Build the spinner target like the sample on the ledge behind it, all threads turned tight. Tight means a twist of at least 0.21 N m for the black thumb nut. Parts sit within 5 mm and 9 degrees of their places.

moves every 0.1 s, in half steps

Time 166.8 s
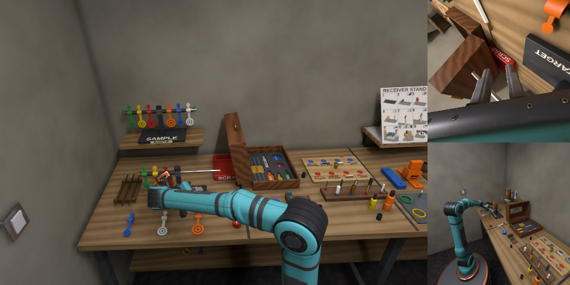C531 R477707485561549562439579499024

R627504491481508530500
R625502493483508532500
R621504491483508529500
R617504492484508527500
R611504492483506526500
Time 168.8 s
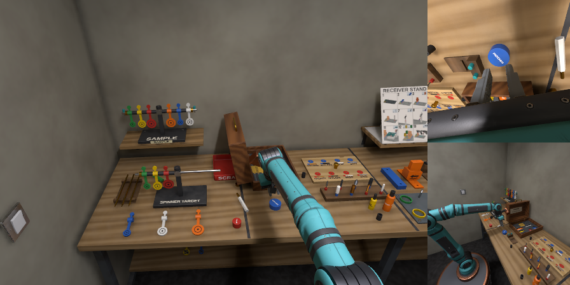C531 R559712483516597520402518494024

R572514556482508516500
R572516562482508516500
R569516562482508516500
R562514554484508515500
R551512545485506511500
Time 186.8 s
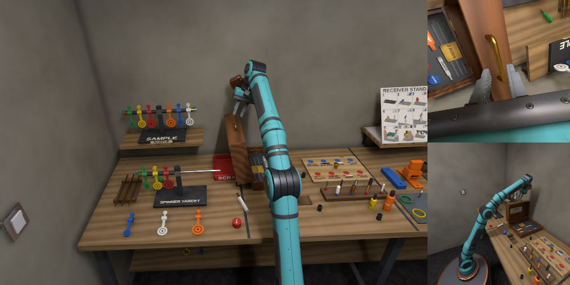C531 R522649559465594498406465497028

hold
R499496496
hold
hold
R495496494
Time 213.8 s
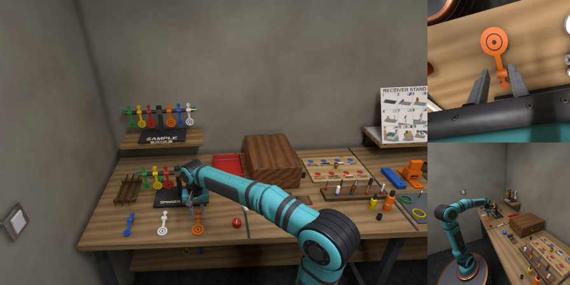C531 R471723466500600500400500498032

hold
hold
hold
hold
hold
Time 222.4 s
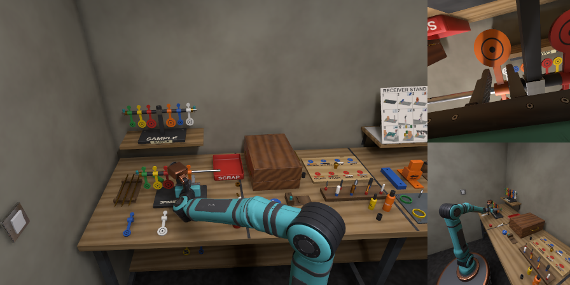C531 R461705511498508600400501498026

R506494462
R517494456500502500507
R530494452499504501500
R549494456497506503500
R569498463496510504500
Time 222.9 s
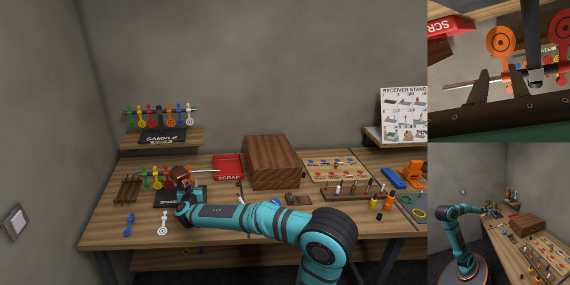C531 R465705501500509600400501500033

R592498477494512505500
R611502492493516507500
R624500504493516507500
R631502511491518508500
R634502514490518507500
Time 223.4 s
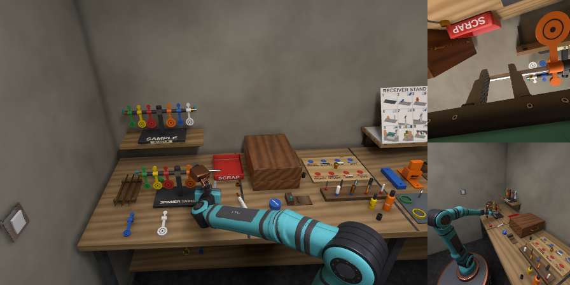C531 R486705499509514599401497510033

R634504514490520507500
R632504513493520507500
R631504511493520507500
R631504509493520507500
R633504507491522508500
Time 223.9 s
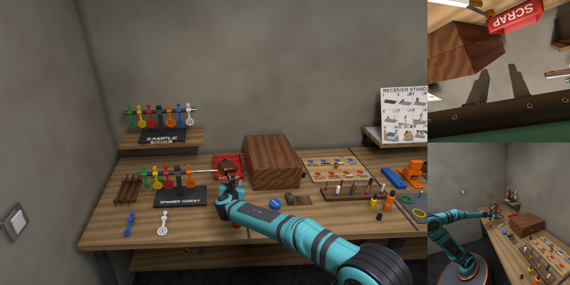C531 R519706502523522595404492526033

R632506503491524508500
R633508499490526507500
R634510493490528507500
R632512489490530507500
R632512486490530507500
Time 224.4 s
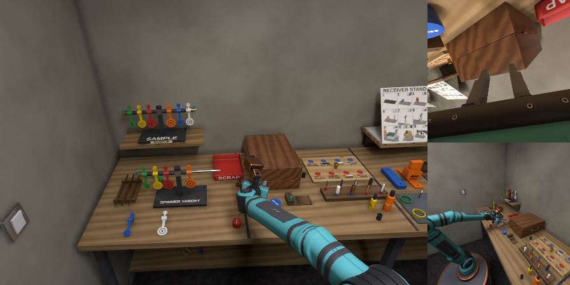C531 R546708502538530588410489542033

R631512484490532507500
R630512483490532507500
R627514483490532507500
R625514484490530507500
R624512485491530505500
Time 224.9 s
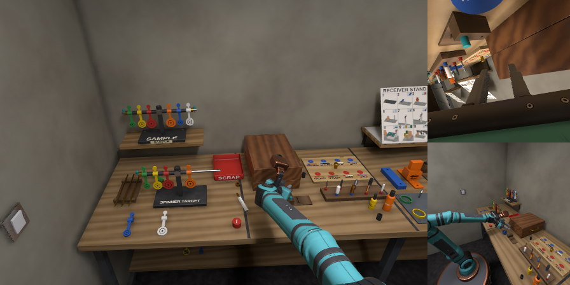C531 R577712498556540573425488565033

R623512484491530505500
R623512484491530505500
R621512482490530507500
R620512478490530507500
R619512474490530507500
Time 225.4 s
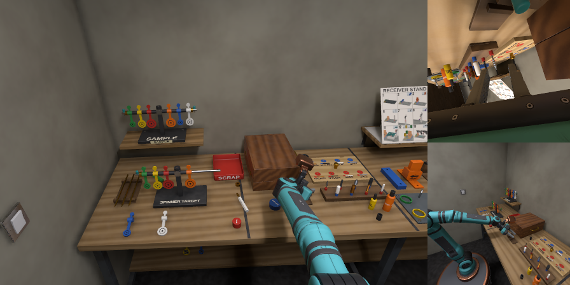C531 R605715494568548555441490580033

R618512467491530505500
R618512461491528505500
R617512454491528505500
R615512448491528508500
R612512445491528508500
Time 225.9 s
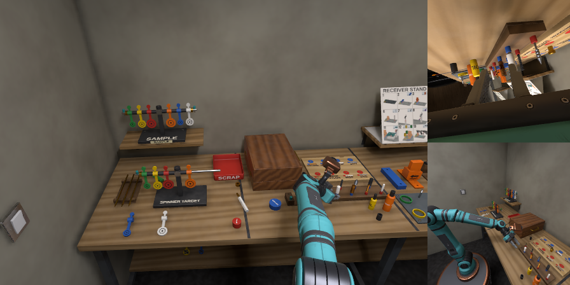C531 R631719485575555536460493592033

R612512442493528507500
R614514441491528505500
R611514441491526505500
R606514445493526507500
R595510450494524505500
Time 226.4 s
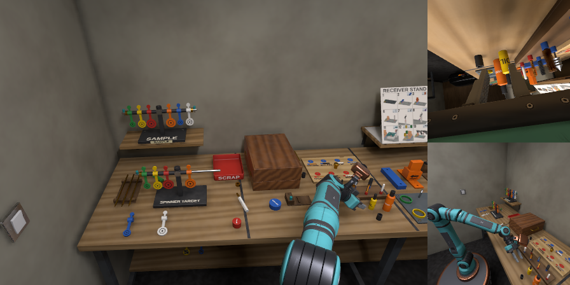C531 R655722472577562518480497598033

R580508458494520505500
R561504466494514503500
R542502475496510501500
R526502484497506500500
hold
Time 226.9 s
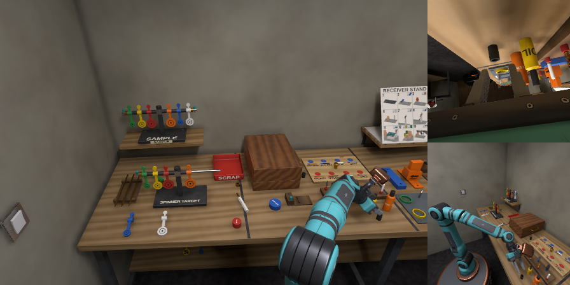C531 R668724465576564507491500600033

R503498495500502500500
hold
hold
hold
R504506499
R507514499
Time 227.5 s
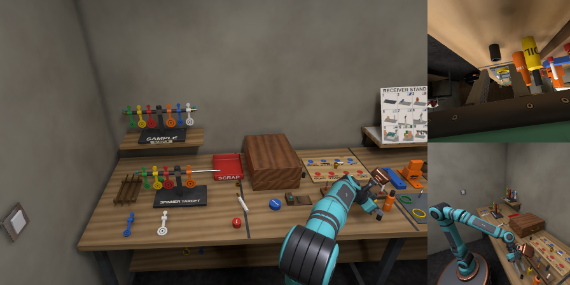C531 R669724465576564506492500600033

R513528496
R516538497
R519542497
R517538498
R511526498
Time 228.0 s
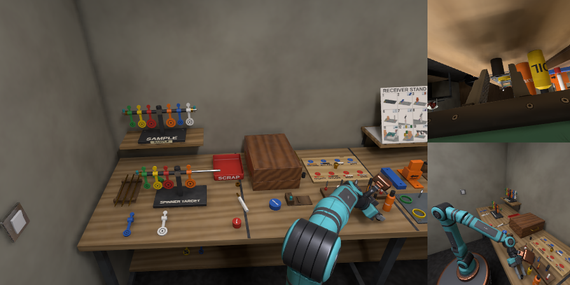C531 R673733465576564506492500600033

R506516497
hold
hold
R500498497
R500498497500500500466
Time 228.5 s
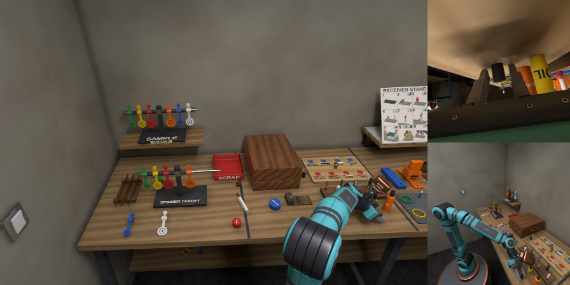C531 R674735465576564506492500600030

hold
hold
hold
R499494499
R496490498
R486482499501500501500
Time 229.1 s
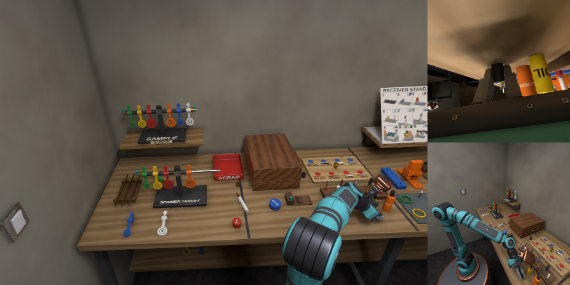C531 R673734465576564506492500600019

R474476501503498506500
R456472508505496509500
R438470512506492513500
R417468518510490518500
R401468524513488523500
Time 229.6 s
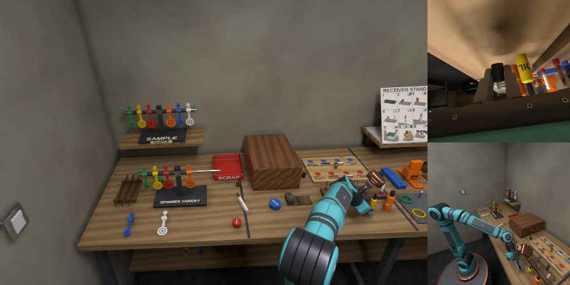C531 R661728468570570513487495599019

R387472529514486528500
R378476534515484532500
R371478536517482533500
R369478537518482535500
R368478535518480535500
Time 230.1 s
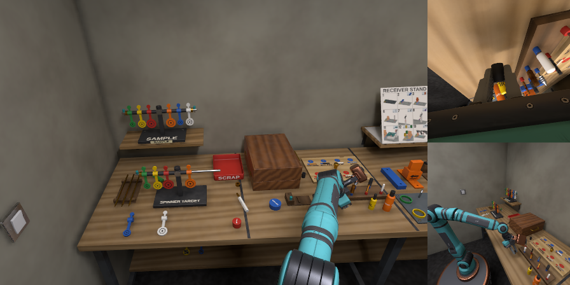C531 R633723476549582529479479595019

R369478537518482535500
R368478535517482533500
R368478535517482533500
R368476535518482535500
R368476535518482535500
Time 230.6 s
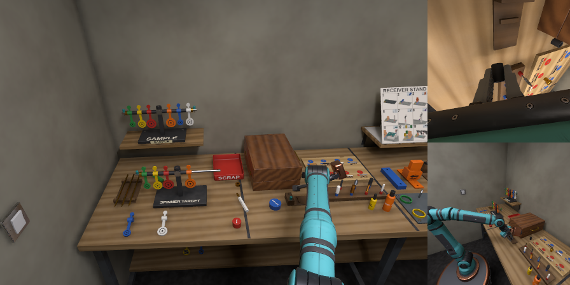C531 R603719485523586545474461588019

R368474535516482536500
R368472535518482535500
R368472535518482535500
R368472535518482535500
R368474535518480535500
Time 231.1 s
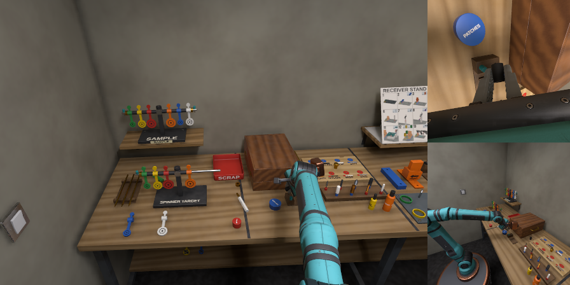C531 R573713493494582558475443578019

R368472535518480535500
R368472533518482535500
R368470533515482535500
R368470533515482535500
R369470534518482535500
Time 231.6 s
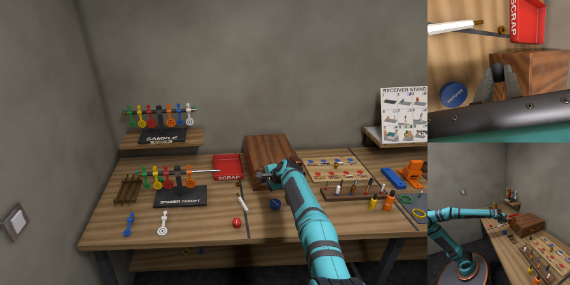C531 R547708501469571564480430568019

R369470531518482535500
R371470530518482535500
R374470530517482533500
R382470528515484532500
R398472524514486528500
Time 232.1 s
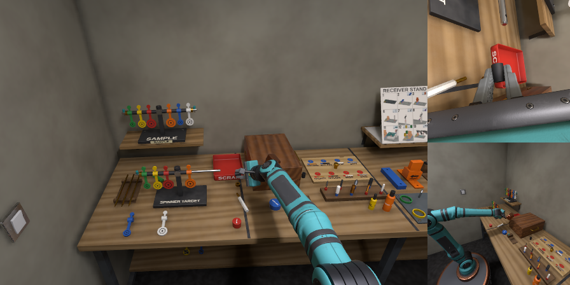C531 R516701509443549566492417555019

R415478520511488525500
R435482515509492519500
R456488510506494513500
R473492506504496507500
hold
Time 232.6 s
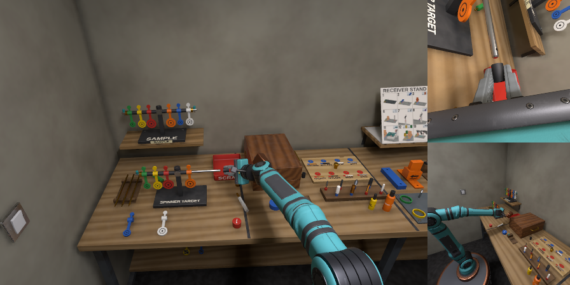C531 R504698512435539565499414550019

hold
hold
R496498498
R490498498
R482500498501500501500
R473500497
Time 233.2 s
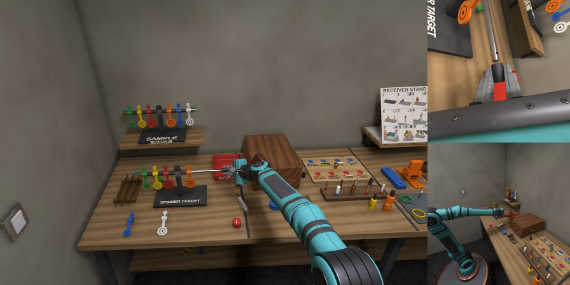C531 R502698512434538565499414550019

R463500498
R456498496
R456496496
R459496496
R469498498
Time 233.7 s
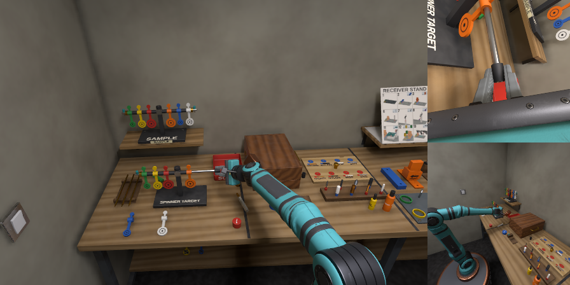C531 R493698512434538565499413550019

R480498499
R492498497
R497496497
hold
hold
hold
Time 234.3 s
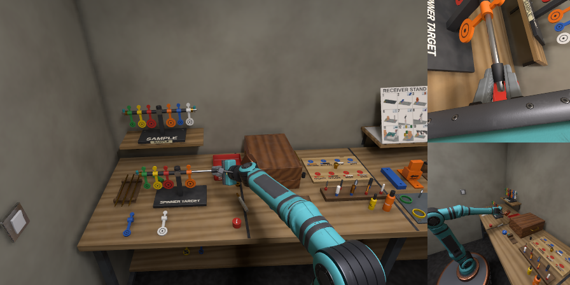C531 R490698512434538565499413550019

R501498499500502500514
hold
hold
hold
R500498497
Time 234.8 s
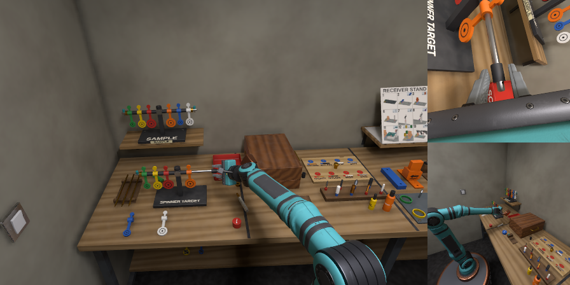C531 R490698512435538566500413550033

R503494492
R505490485
R507484472500498500500
R506480462499498499500
R497478452499496496500
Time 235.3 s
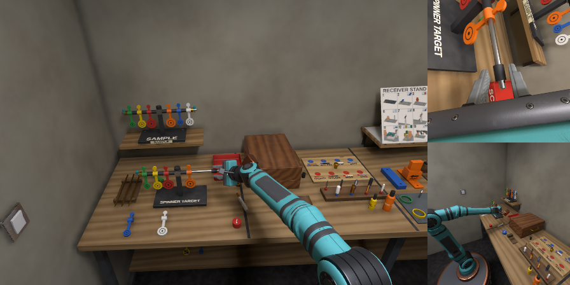C531 R491696508434538565499414550033

R486480445498494491500
R468490443498488486500
R451496442497484481500
R431508447496478474500
R415516450495476470500
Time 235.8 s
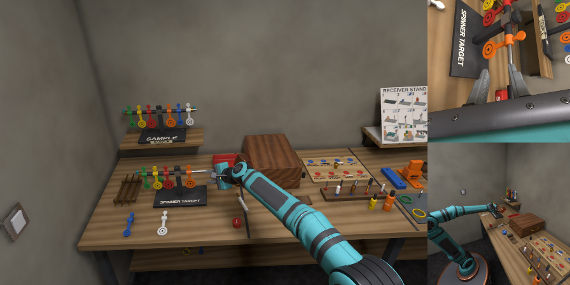C531 R481695495434549556481416551033

R403522455493474468500
R399524456493472468500
R398520455495472467500
R398520455493470466500
R396516453493470466500
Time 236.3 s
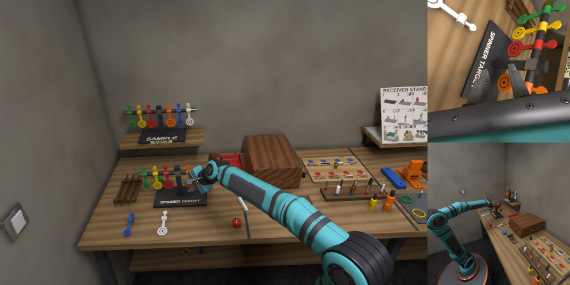C531 R457700485439569540450428548033

R396514456492470467500
R396510456492472467500
R398508455492472467500
R396506453493472468500
R398506455493470468500
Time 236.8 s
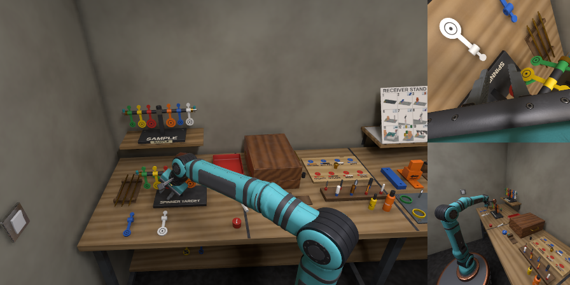C531 R434703476453585523424447538033

R398506455493470468500
R399508456492470467500
R403514458492472467500
R408520464492472467500
R414532470493472468500
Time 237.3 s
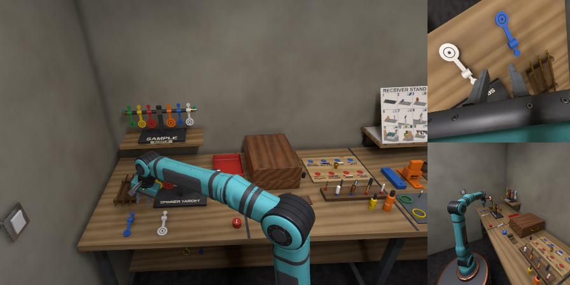C531 R411706467473596510406472520033

R419542476493472468500
R429554483492474470500
R440556490493476471500
R454554493494480476500
R463546495495484480500
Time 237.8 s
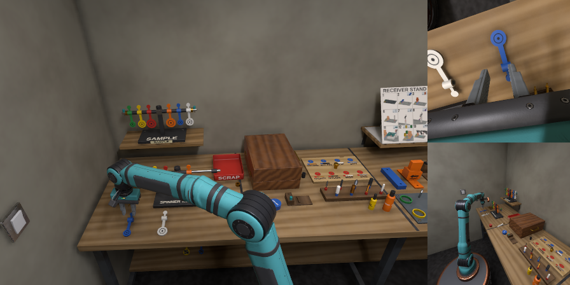C531 R397718464493600502400493504033

R476534497496488487500
R486522499498492491500
R494510500
R499502499
hold
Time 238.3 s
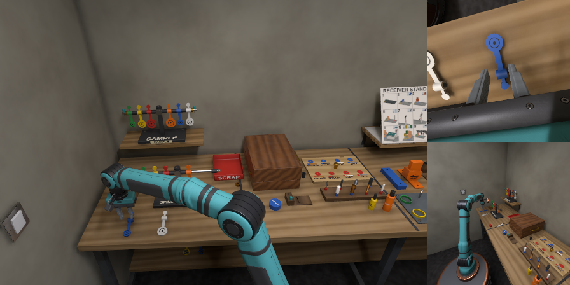C531 R393723464500600500400500498033

hold
hold
hold
R504496502
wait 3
R503506500
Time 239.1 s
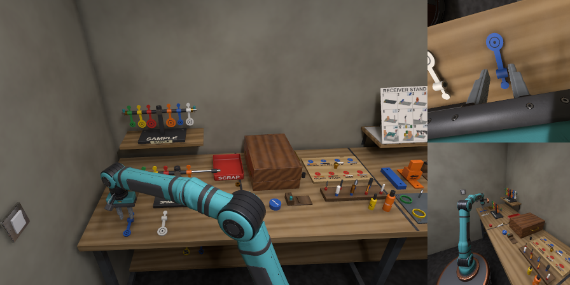C531 R393723464500600500400500498033

R501518499
R501536499
R501550499
R501552501
R503546500
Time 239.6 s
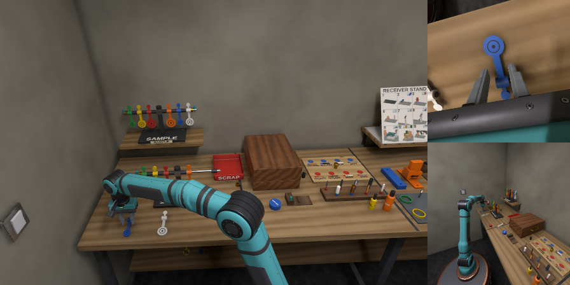C531 R393733464500600500400500498033

R503532500
R501520499
hold
hold
hold
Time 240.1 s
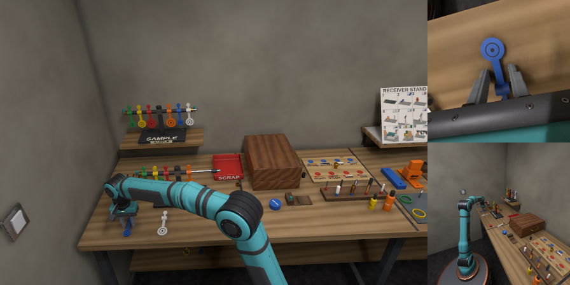C531 R393737464500600500400500498033

R503496500500500500467
hold
hold
hold
R503494500
R504488499
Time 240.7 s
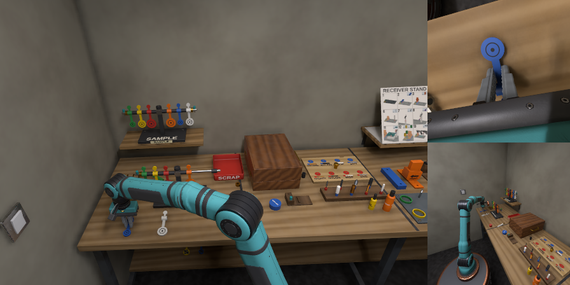C531 R393737465500600500400500498011

R511478501503500500500
R521470503505498503500
R538462506510498505500
R558456510517498507500
R578454516524498508500
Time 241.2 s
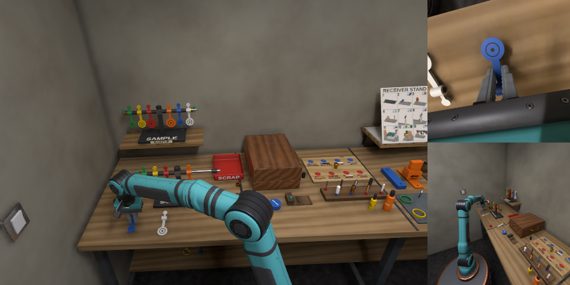C531 R400730466497600507400497497011

R598456522529498509500
R613460527536498508500
R623464532539500505500
R629468532544502504500
R631470538544504501500
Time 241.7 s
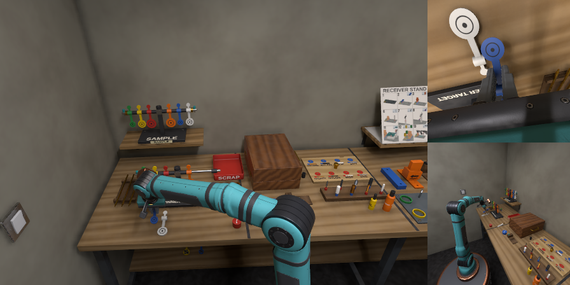C531 R426722472492593535400494495011

R632472540545506500500
R632472540544506498500
R632470540547508498500
R634470538547508498500
R634468538547508498500
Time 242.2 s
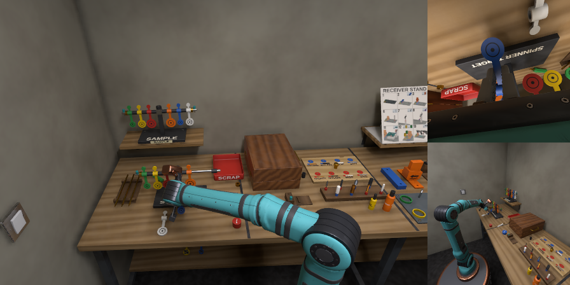C531 R456716481496576565400496499011

R634468538545508497500
R634468538545508497500
R633468537547508498500
R633468537547508498500
R631468535547508498500
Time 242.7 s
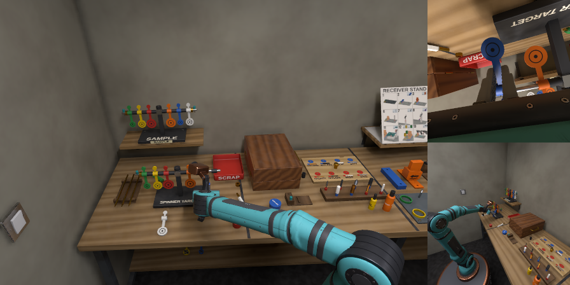C531 R482710489500551586400497502011

R622470541544508498500
R609472547544506498500
R586478557540502496500
R562484563534498496500
R538490566529494496500
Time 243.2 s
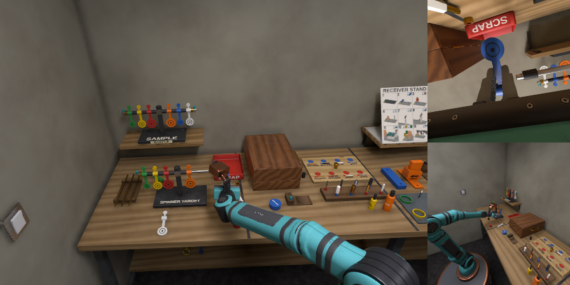C531 R506705502503520598400498503011

R516494563524492497500
R503498554517492498500
R494500541511494498500
R494498527
hold
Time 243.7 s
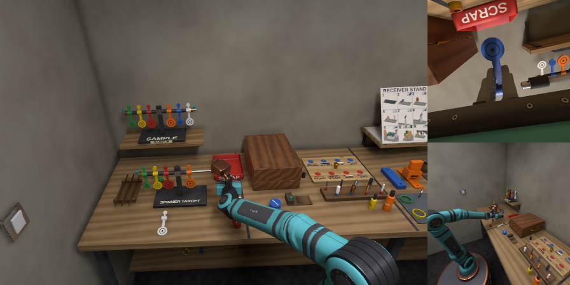C531 R506705512499510599400500499011

hold
hold
R500498497500498500500
hold
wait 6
R496496498
